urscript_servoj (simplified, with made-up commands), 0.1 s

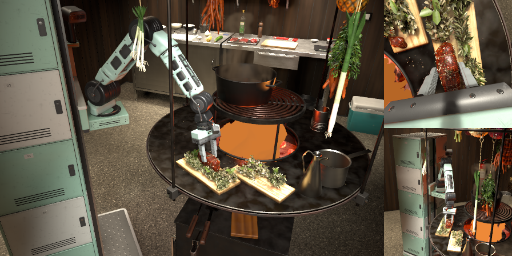R joints 50 36 -2 105 -10 26 30, 545 -564 61, 7 -23 -97, -96 -29 0, 47. Torso joints 811. Camera 54 -1527 776, 35 81 -48, 92 -39 1
servoj([0.8756, 0.6278, -0.0332, 1.8297, -0.1680, 0.4614, 0.5208])
rq_move(147)
set_torso([0.811])

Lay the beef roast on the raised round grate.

servoj([0.8774, 0.6272, -0.0317, 1.8283, -0.1676, 0.4641, 0.5189])
rq_move(155)
